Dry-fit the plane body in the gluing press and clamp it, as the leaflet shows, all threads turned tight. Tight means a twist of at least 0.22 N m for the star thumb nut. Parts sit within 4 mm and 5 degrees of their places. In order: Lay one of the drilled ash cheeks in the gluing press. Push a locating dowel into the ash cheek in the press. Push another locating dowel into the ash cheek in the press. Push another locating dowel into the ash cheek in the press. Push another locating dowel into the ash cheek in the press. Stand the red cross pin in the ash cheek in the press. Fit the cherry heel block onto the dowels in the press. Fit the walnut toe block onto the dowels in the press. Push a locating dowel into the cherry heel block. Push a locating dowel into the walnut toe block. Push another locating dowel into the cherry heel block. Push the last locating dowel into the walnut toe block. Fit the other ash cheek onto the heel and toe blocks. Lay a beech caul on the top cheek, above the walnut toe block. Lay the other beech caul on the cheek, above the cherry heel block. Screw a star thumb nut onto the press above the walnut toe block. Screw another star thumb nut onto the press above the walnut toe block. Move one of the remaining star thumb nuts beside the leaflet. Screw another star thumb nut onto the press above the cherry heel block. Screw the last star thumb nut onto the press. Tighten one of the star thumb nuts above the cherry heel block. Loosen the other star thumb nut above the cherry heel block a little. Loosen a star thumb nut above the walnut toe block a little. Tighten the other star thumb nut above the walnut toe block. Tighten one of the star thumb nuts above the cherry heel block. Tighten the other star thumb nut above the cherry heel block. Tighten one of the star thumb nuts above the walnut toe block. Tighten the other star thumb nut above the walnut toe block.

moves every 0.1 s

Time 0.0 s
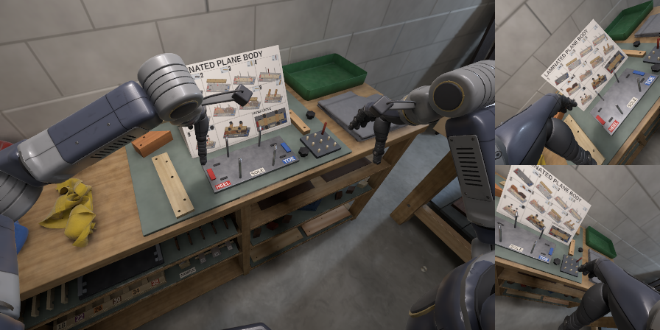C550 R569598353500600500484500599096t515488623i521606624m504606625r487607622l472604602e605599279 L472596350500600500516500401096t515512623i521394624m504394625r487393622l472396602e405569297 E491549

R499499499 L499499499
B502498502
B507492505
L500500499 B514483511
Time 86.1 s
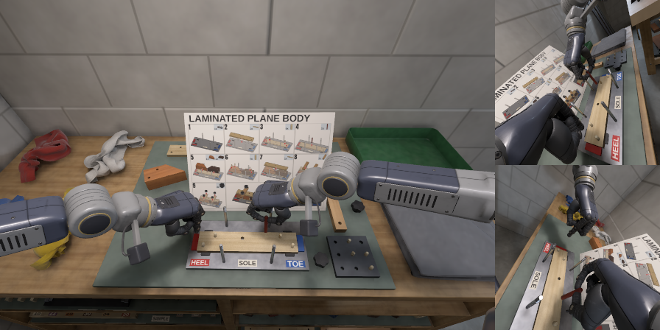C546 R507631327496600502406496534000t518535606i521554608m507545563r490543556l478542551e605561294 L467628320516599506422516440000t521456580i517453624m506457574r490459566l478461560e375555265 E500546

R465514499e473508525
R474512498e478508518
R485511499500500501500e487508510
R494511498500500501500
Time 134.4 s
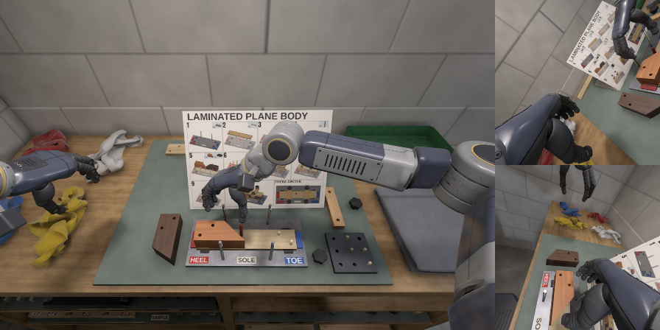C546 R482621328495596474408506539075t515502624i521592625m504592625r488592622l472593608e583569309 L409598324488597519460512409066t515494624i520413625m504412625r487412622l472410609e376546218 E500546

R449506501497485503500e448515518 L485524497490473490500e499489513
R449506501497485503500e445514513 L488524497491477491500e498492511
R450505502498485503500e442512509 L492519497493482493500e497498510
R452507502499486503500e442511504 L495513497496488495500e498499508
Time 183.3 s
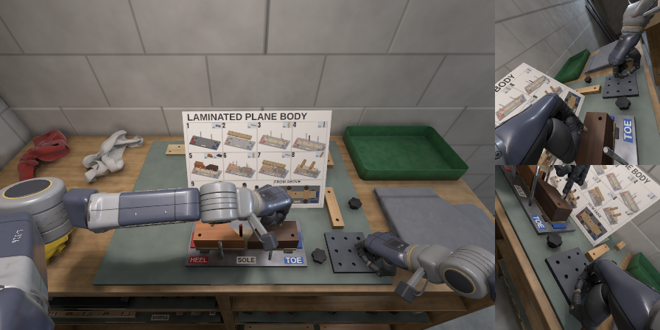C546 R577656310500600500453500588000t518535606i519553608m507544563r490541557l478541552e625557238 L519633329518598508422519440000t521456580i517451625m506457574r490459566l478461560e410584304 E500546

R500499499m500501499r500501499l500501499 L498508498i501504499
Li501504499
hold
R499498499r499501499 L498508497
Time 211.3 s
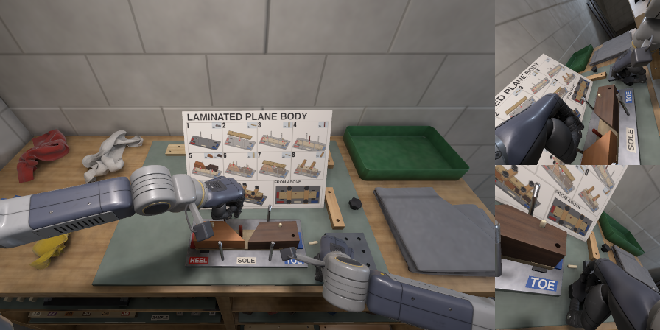C546 R546656310500600500538500593017t517524607i517568608m506544567r490540560l479539554e611601261 L491625329516599507422516439000t521456580i517452625m506457574r490459566l478461560e387574287 E500546

R500500488i501495498m500501497r500501498l500501498
R500501490
R500501493
R500501496r500502499l500501500
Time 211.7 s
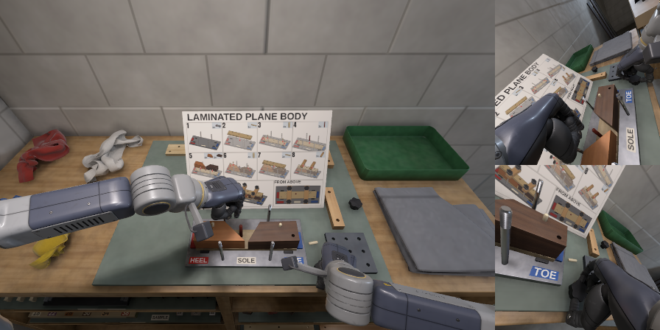C546 R546656306500600500538500593018t517524607i517568608m506545564r490541558l478540552e612600260 L491625329516599507422516439000t521456580i517452625m506457574r490459566l478461560e387574287 E500546

hold
hold
Rt500502499i501496498
Rt500501500i500499500
Rt500499500i500501500r500499500
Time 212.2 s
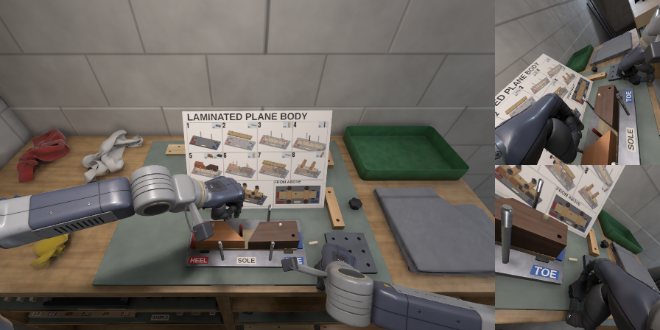C546 R546656306500600500538500593018t517524607i517569608m506545564r490542557l478541552e612600259 L491625329516599507422516439000t521456580i517452625m506457574r490459566l478461560e387574287 E500546

Rt500497500i500502500
Rt500496500i500503500
Rt499495500i499504500
Rt499498500i499504500m500499503r500500502l500499501
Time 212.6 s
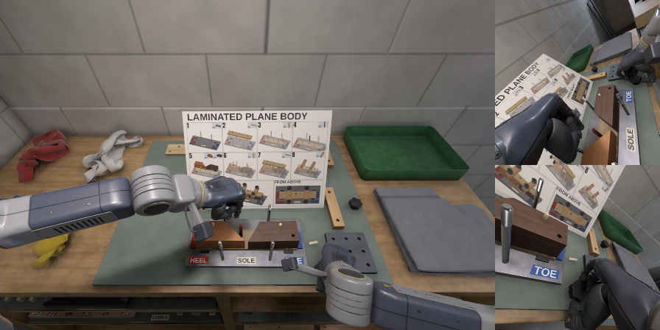C546 R546656306500600500538500593025t517519607i517573608m506545564r490541558l478541552e612600259 L491625329516599507422516439000t521456580i517452625m506457574r490459566l478461560e387574287 E500546

Rm500499505r500499504l500499504
R500498499m500500506l500500503
R500492499m500500506l500500503
R500486500500499500500m500500505r500500502
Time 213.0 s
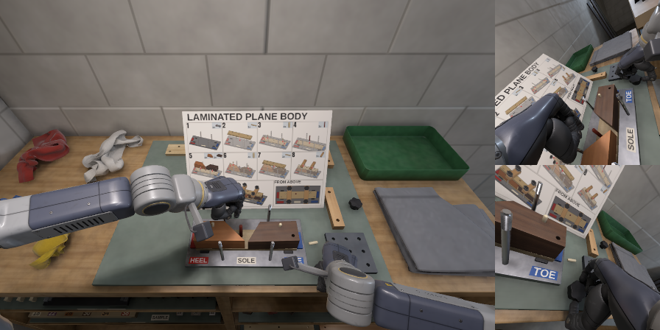C546 R546654305500600500538500593025t517519607i516575608m506544572r490540561l478540556e612600259 L491625329516599507422516439000t521456580i517452625m506457574r490459566l478461560e387574287 E500546

R501486506500496503500r500500502l500500502
R502490513501492505500r500500502e514479494
R504492520501488508500r500500502l501500501e519469490
R504494525501484511500r500500503l501499502e520464485
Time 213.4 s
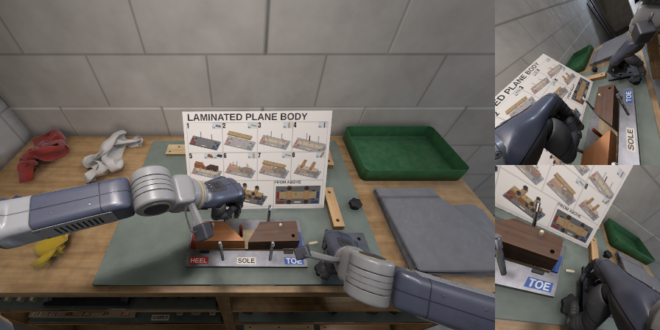C546 R547650311493600500527502596025t517519607i516575608m506544574r490540564l478540558e617592257 L491626329516599507422517439000t521456580i517452625m506457574r490459566l478461560e387574287 E500546

R503498527502481514500e518462484
R501502527502480515500
R499505523502482513500
R497506518502485511500
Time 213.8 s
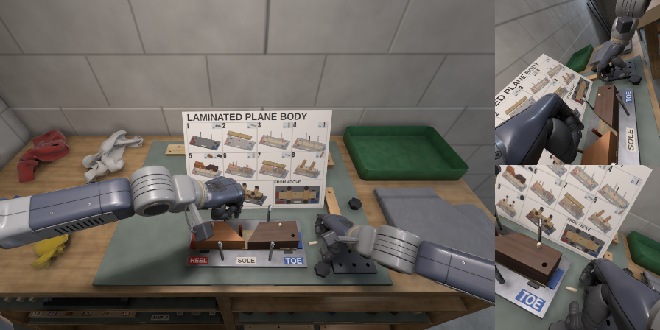C546 R546651323472596497496502600025t516519607i516575608m506544574r490540566l479539560e623577255 L491626329516599507422516439000t521456580i517452625m506457574r490459566l478461560e387574287 E500546

R497507511502490508500
R499507505501495504500
R500504501501498502500
hold
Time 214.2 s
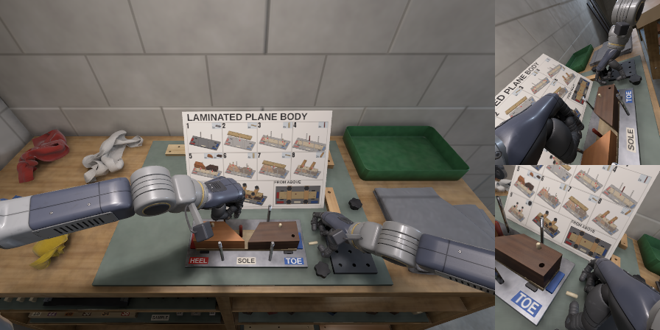C546 R545653326466594496488500599025t516519607i516575608m506544574r490540566l479539560e623573258 L491626329516599507422516439000t521456580i517452625m506457574r490459566l478461560e387574287 E500546

hold
R499502499t500504500i500495500
R499504499t501511500i501489500
R500506498t500502499i500498499r500500499l500500499
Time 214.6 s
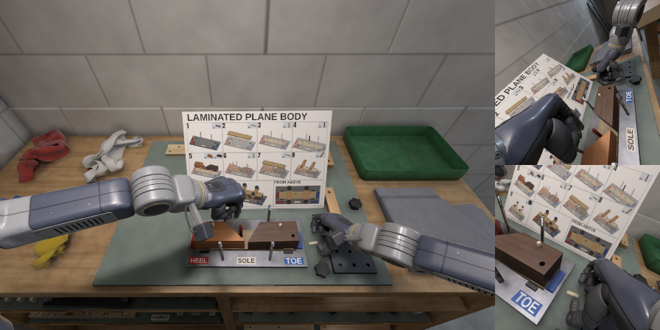C546 R545655326466594496488500599015t517525607i517568608m506544574r490540566l479539560e623574258 L491626329516599507422516439000t521456580i517452625m506457574r490459566l478461560e387574287 E500546

R500506498t500499500i500498500r499500500l500499500
R500507499t500499500i500496500
R500507499t500502500
R500506499t501504500
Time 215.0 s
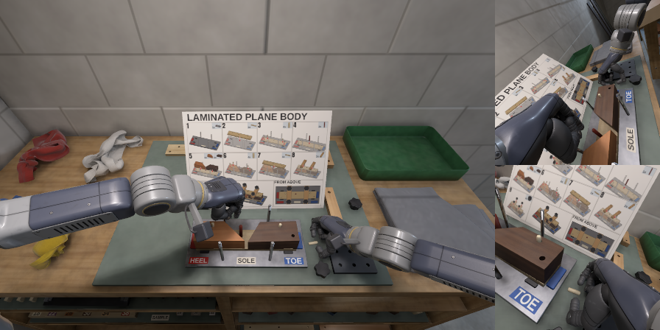C546 R545658325466594496488500599014t517525606i517565608m506544574r489540566l478539560e622577257 L491626329516599507422516439000t521456580i517452625m506457574r490459566l478461560e387574287 E500546

R500505499t500505500r501500500l501500500
R500503499t500504500
R500503499t500500499i500498499
R500503499t501501499i501496498m500500497r500500497l500500498
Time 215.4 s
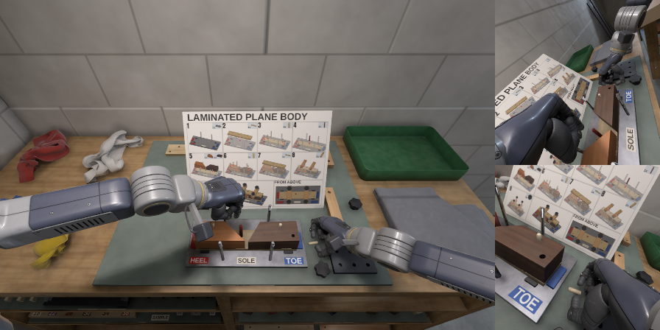C546 R545659326467594497488499599010t517528606i518563608m506544574r490540566l479539560e622579257 L491626329516599507422517439000t521456580i517452625m506457574r490459566l478461560e387574287 E500546

Rl501500497
Rt500501501i500502501m500500501r500500501l500500501
Ri499503501l500500501
Rt500503500i500497501l500500502
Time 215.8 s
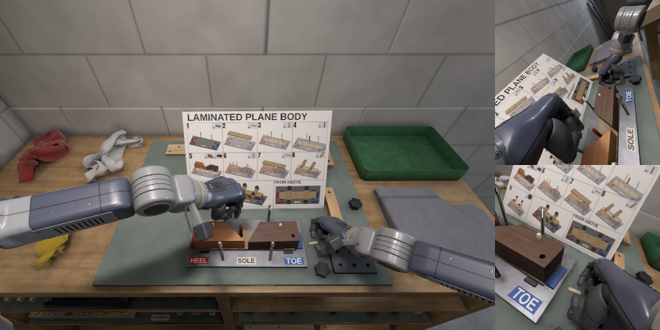C546 R545659326467594497488499599009t518530607i518564608m506544573r490540565l479539559e622579257 L491626329516599507422516439000t521456580i517452625m506457574r490459566l478461560e387574287 E500546

R500501498499501501500t500505500m500500501
Rt500505500i501495500
R500501499i501495500
Rt500502500i501495500 L500499499
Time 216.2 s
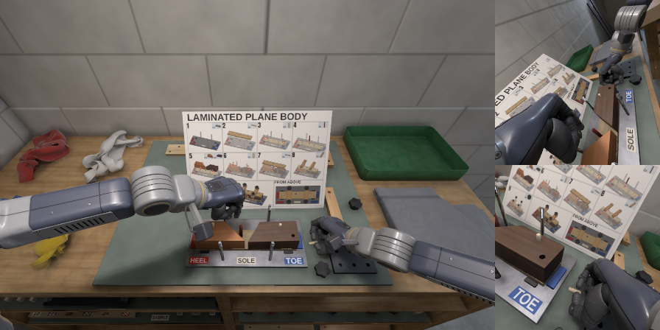C546 R545659326466594496489500599000t518535607i519557608m506544574r490540566l479539560e622579257 L491626329516599507422516439000t521456580i517452625m506457574r490459566l478461560e387574287 E500546

R500500499i500495500
Rt500502500i500495500
Rt500498500i500499500
Rt500501498i500498498m500500499r500500499l500501499
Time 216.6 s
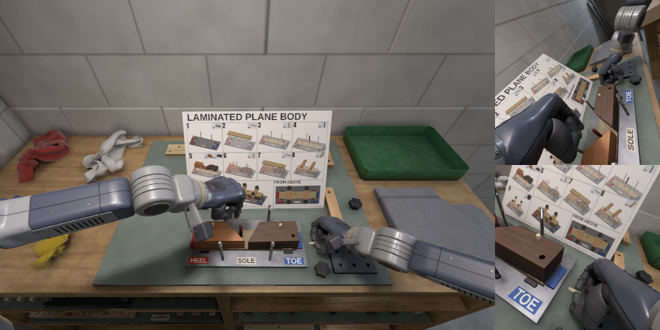C546 R545659326466594496489500599000t518535607i519554609m506544574r490540566l479539560e622578257 L491625329516599507422516439000t521456580i517452625m506457574r490459566l478461560e387574287 E500546

Rt501503497i501497497m500500497r500500497l501500497
Rt501505498i501496498l501500497
Rm500500497r500500497l501500497
Rm500500497r500500497l500500497
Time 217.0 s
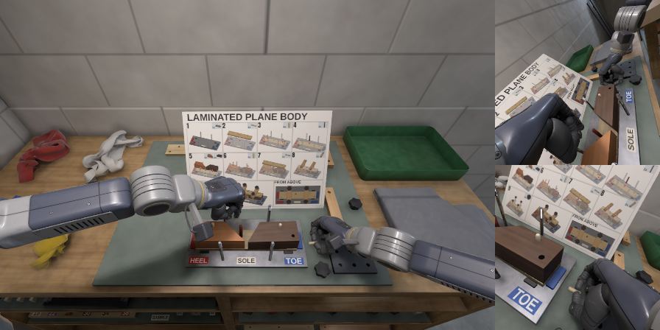C546 R545659326466594496489500599000t518535606i519553608m506544570r490540563l479539556e622578257 L491625329516599507422516439000t521456580i517452625m506457574r490459566l478461560e387574287 E500546

Rt500504498m500500497
Rm500500497r500500497l500501498
hold
Rm500500497r500501497l500501498
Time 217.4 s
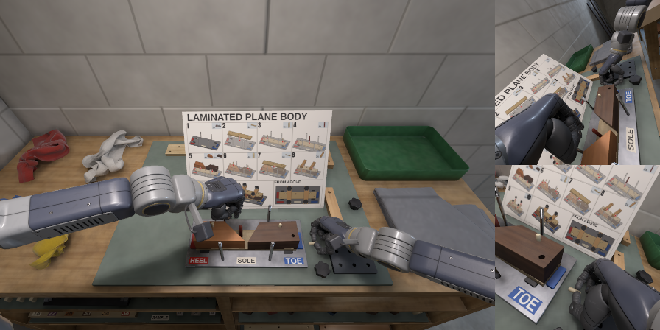C546 R545659326466594496489500599000t518535606i519553608m506544567r490540560l479540554e622578257 L491625329516599507422516439000t521456580i517452625m506457574r490459566l478461560e387574287 E500546

hold
R500499499m500501498l500501499
Rt499502499i500497498m500501500r500501500
Rm500500501l500500501
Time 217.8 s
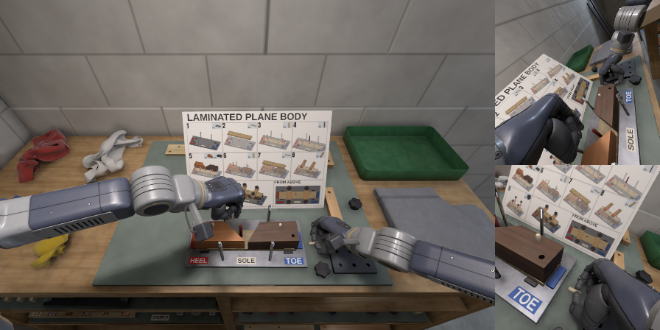C546 R545659326466594496489500599000t518535606i519553608m506545565r490542558l478541552e622578257 L491625329516599507422516439000t521456580i517452625m506457574r490459566l478461560e387574287 E500546

Rm500500502r500500501
R499497499t500502499l500500502
R499494499m500500502r500500501
R500492499
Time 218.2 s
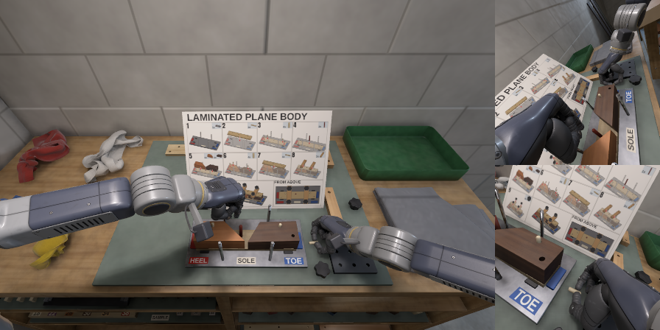C546 R545657325466594496489500599000t518535606i519553608m506544567r490541559l478541554e622577257 L491625329516599507422516439000t521456580i517452625m506457574r490459566l478461560e387574287 E500546

R500492499
R499492499l501499500
R499492499r500500501
R500492499
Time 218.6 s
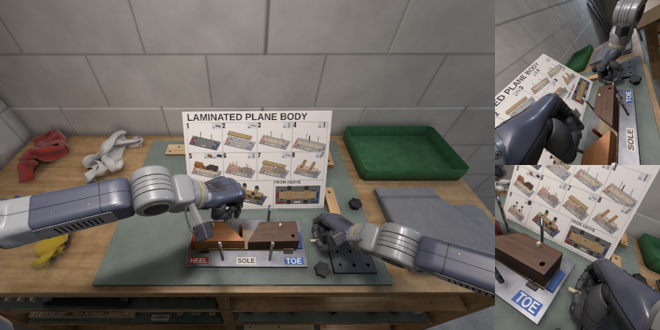C546 R545654325466594496489500599000t518535606i519553608m506544567r490541560l479540555e623575257 L491625329516599507422516439000t521456580i517452625m506457574r490459566l478461560e387574287 E500546

R500493499
R499495499
hold
hold
hold
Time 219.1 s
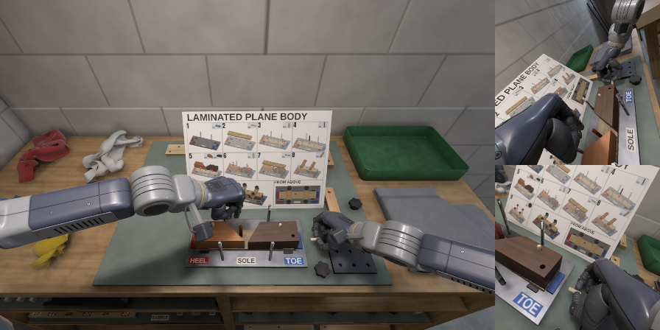C546 R545652325466594496489500599000t518535606i519553608m506544567r490542560l479540555e623573257 L491625329516599507422516439000t521456580i517452625m506457574r490459566l478461560e387574287 E500546

R499498499503497499500
R498495498506494498500
R497493497509492497500
R496491496512490497500
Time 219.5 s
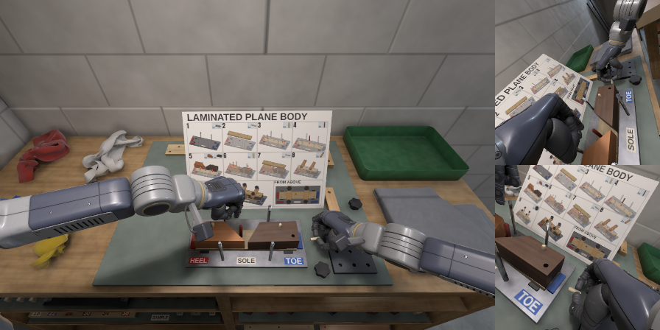C546 R545651325469595501481493598000t518535606i519553608m506544567r490542560l479540555e623574255 L491625329516599507422516439000t521456580i517452625m506457574r490459566l478461560e387574287 E500546

R496490496513488497500
R496490496514487496500
R495490496514487496500
R495490496514487496500
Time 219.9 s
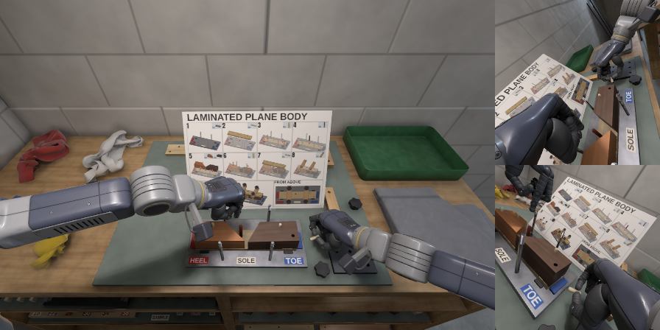C546 R543646325472595515463475589000t518535606i519553608m506544567r490542560l479540555e624575248 L491625329516599507422516439000t521456580i517452625m506457574r490459566l478461560e387574287 E500546

R496490496514487496500
R496490496513488496500
R496490496513488496500
R496490496514487496500
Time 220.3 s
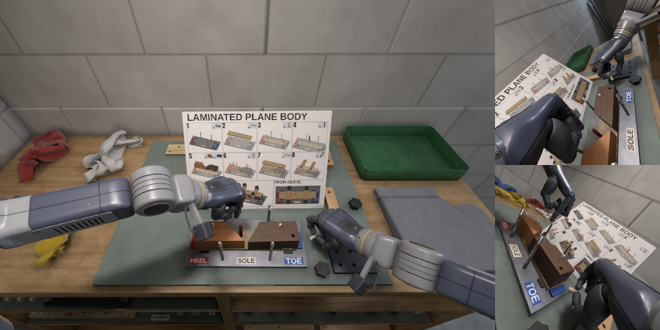C546 R542642324474592529445461574000t518535606i519553608m506544567r490542560l479540555e624576243 L491625329516599507422516439000t521456580i517452625m506457574r490459566l478461560e387574287 E500546

R496490496514487497500
R496490496514487497500
R497491497514487496500
R497491497514488496500
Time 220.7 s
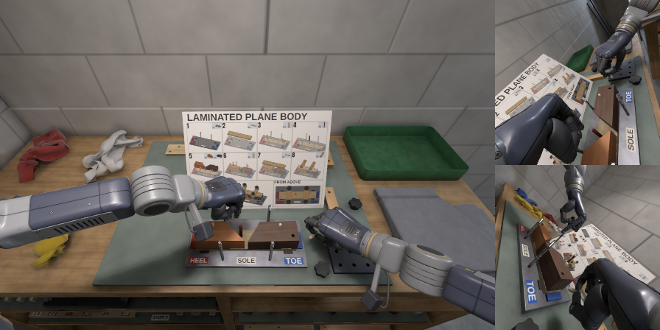C546 R540638323472587542431452555000t518535606i519553608m506544567r490542560l479540555e624576239 L491625329516599507422516439000t521456580i517452625m506457574r490459566l478461560e387574287 E500546

R497491497513488496500
R496492497513487496500
R495494497514487496500
R495495497514487496500
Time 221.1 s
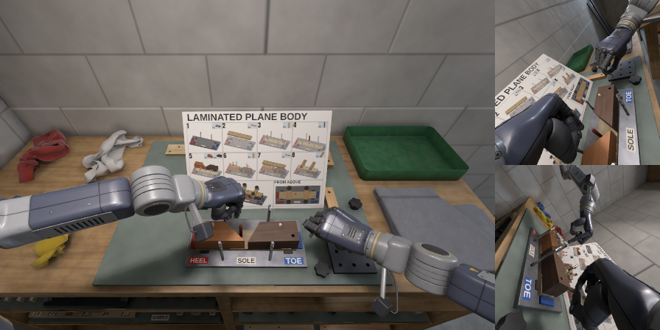C546 R539634323468579553420448530000t518535606i519553608m506544567r490542560l479540555e624577237 L491625329516599507422516439000t521456580i517452625m506457574r490459566l478461560e387574287 E500546

R495496498514487496500
R495497498513487497500
R495498498513488497500
R494498498514488496500
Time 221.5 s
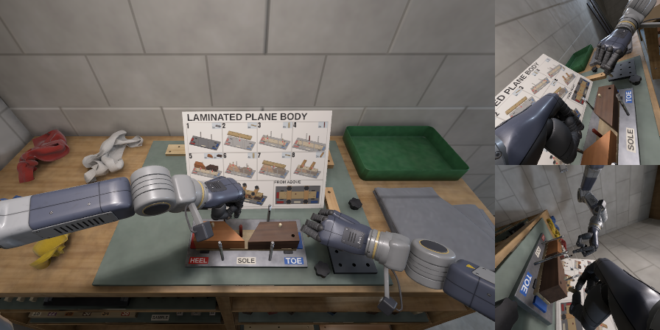C546 R536633322461568562414449502000t518535606i519553608m506544567r490542560l479540555e623580237 L491625329516599507422516439000t521456580i517452625m506457574r490459566l478461560e387574287 E500546

R494499498514487496500
R494500498514487496500
R494500499514487496500
R494500499513488496500
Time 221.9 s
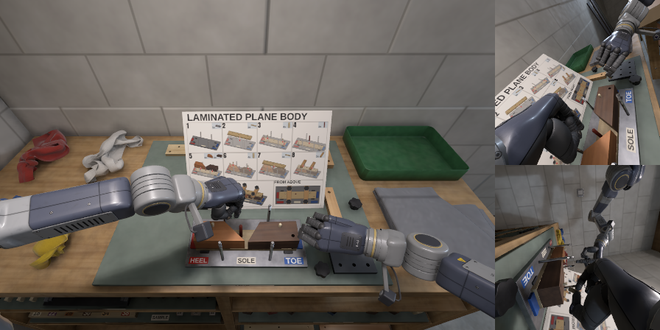C546 R533632322453557567413457475000t518535606i519553608m506544567r490542560l479540555e622583240 L491625329516599507422516439000t521456580i517452625m506457574r490459566l478461560e387574287 E500546

R494500499513488496500e498507510
R494500499514487496500e497508511
R494500499514487496500e498505513
R494500500514488496500e498504514
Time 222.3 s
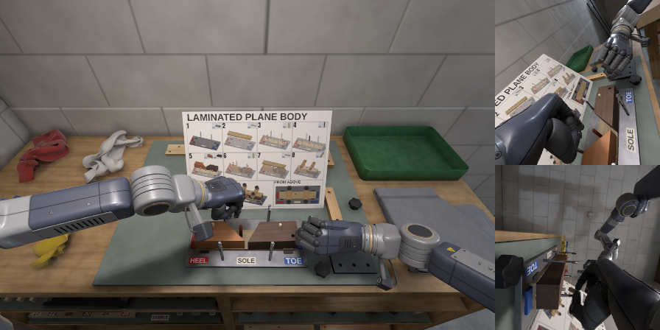C546 R530632322441545568419472449000t518535606i519553608m506544567r490542560l479540555e621585245 L491625329516599507422516439000t521456580i517452625m506457574r490459566l478461560e387574287 E500546

R494500500513487496500e498504514
R494500499513487496500e498502515
R494500499513488496500e498502514
R495500500512489496500e498501513
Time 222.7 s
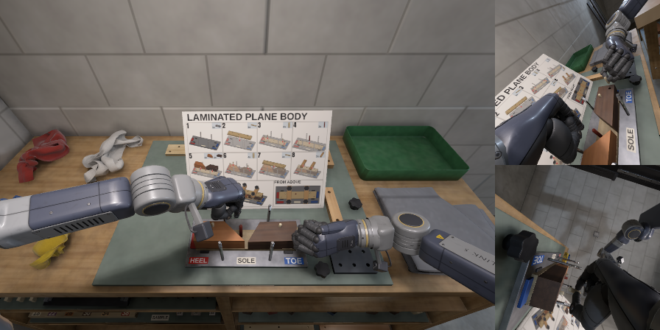C546 R528632322431535564429489430000t518535606i519553608m506544567r490542560l479540555e620587251 L491625329516599507422516439000t521456580i517452625m506457574r490459566l478461560e387574287 E500546

R495499499510491497500e498501511
R496501499508493498500e498501509
R498505499505496499500
R499507499502498499500
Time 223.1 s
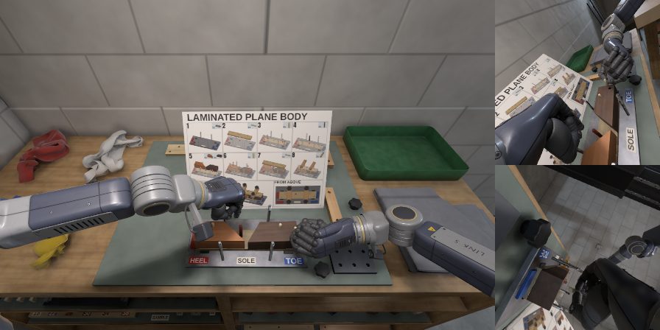C546 R526632322426530560437499422000t518535606i519553608m506544567r490542560l479540555e620588254 L491625329516599507422516439000t521456580i517452625m506457574r490459566l478461560e387574287 E500546

R499505499
hold
R500500499
hold
hold
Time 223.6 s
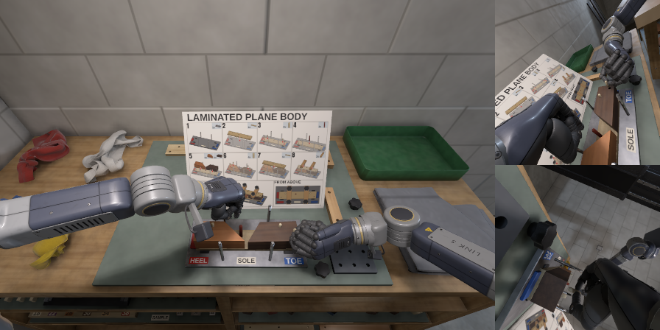C546 R526634322425530559438500422000t518535606i519553608m506544567r490542560l479540555e619588255 L491625329516599507422516439000t521456580i517452625m506457574r490459566l478461560e387574287 E500546

R500501499
R500502499499500500500
R500503499
R500503499
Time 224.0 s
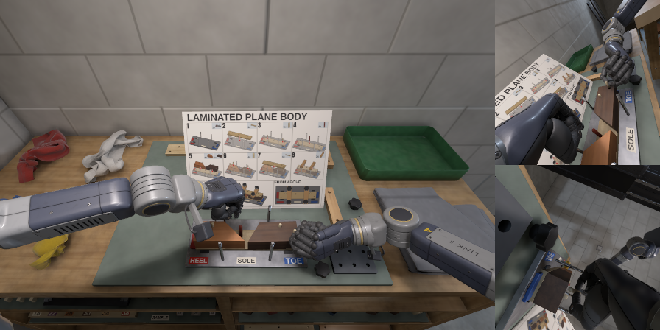C546 R526635322425531559438499422000t518535606i519553608m506544567r490542560l479540555e619588255 L491625329516599507422516439000t521456580i517452625m506457574r490459566l478461560e387574287 E500546

hold
hold
hold
R499501500499500498500
R499502500499500497500
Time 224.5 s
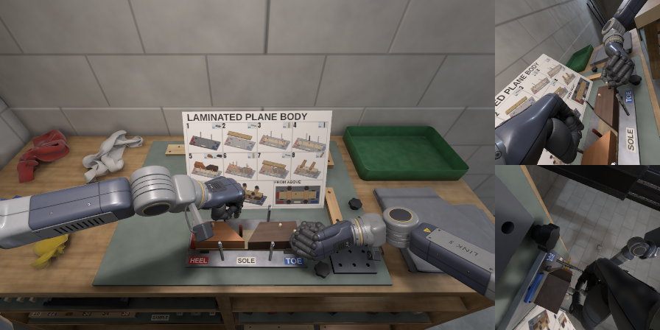C546 R526636322426532559438500422000t518535606i519553608m506544567r490542560l479540555e619588256 L491625329516599507422516439000t521456580i517452625m506457574r490459566l478461560e387574287 E500546

R499502499
R500502499
R500503499
R500503499
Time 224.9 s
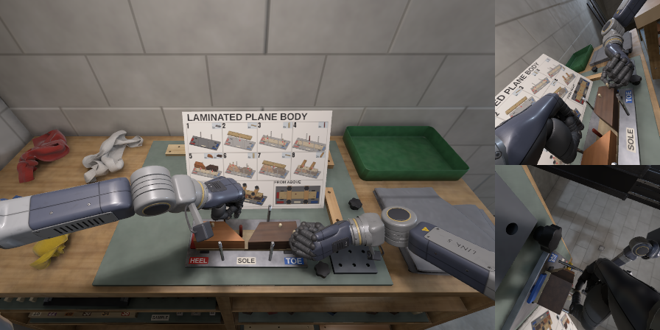C546 R526637322426533559438500422000t518535606i519553608m506544567r490542560l479540555e619588256 L491625329516599507422516439000t521456580i517452625m506457574r490459566l478461560e387574287 E500546

R500503499
hold
hold
R499500499
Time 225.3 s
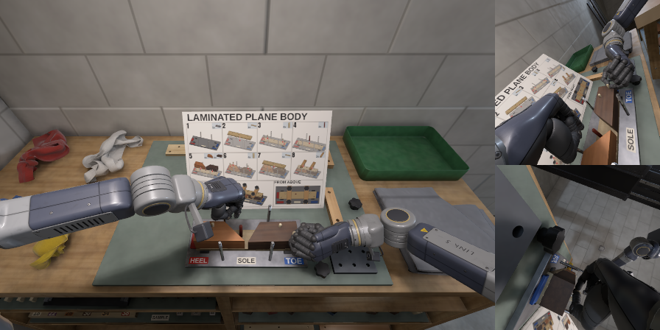C546 R526638322426534559438500422000t518535606i519553608m506544567r490542560l479540555e619589256 L491625329516599507422516439000t521456580i517452625m506457574r490459566l478461560e387574287 E500546

hold
hold
R500498499
R500496499
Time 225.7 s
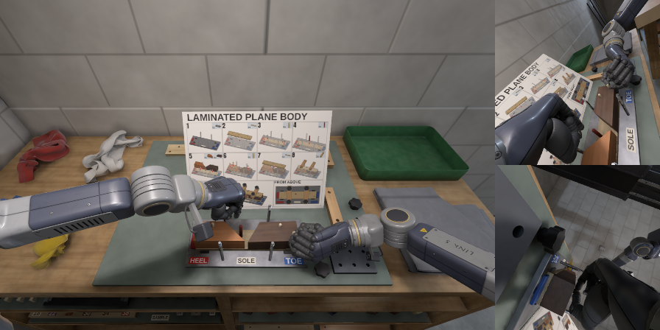C546 R526638322426534559438500422000t518535606i519553608m506544567r490542560l479540555e619589256 L491625329516599507422516439000t521456580i517452625m506457574r490459566l478461560e387574287 E500546

R500495499
R500494499500501500500
R500494499500503500500
R499495499500506500500
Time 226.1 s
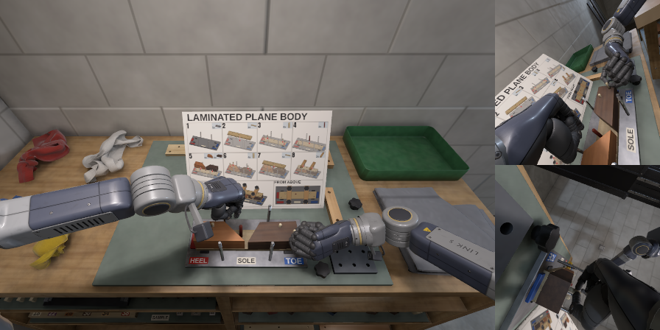C546 R526636322427534560436500423000t518535606i519553608m506544567r490542560l479540555e619588255 L491625329516599507422516439000t521456580i517452625m506457574r490459566l478461560e387574287 E500546

R499497498500511500500
R498498498500515500500
R498498498500517500500
R498499498500517500500
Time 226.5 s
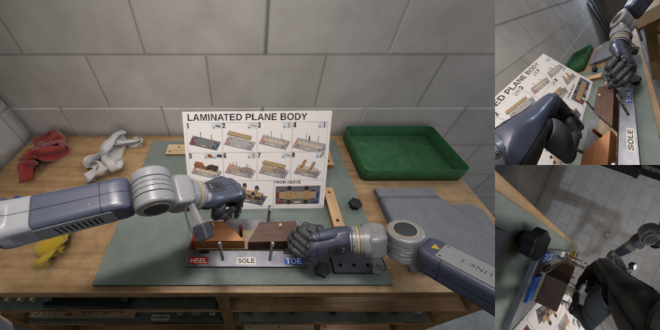C546 R526635323441534574422500438000t518535606i519553608m506544567r490542560l479540555e620589246 L491625329516599507422516439000t521456580i517452625m506457574r490459566l478461560e387574287 E500546

R499500498500518500500
R498500499500518500500
R498499499501518500500
R498499499501518500500
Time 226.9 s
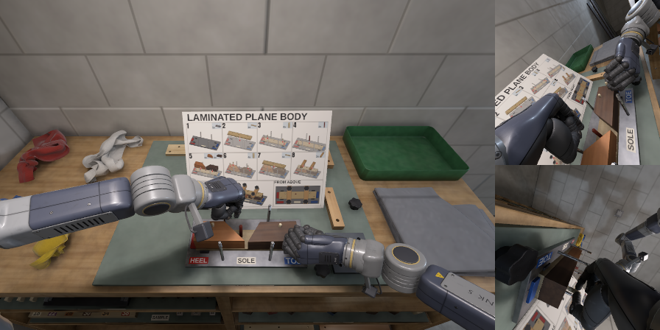C546 R526635323463533587408500461000t518535606i519553608m506544567r490542560l479540555e619592237 L491625329516599507422516439000t521456580i517452625m506457574r490459566l478461560e387574287 E500546

R499499498500517500500
R499499498500514499500
R499500499500511500500
R499501500500508500500
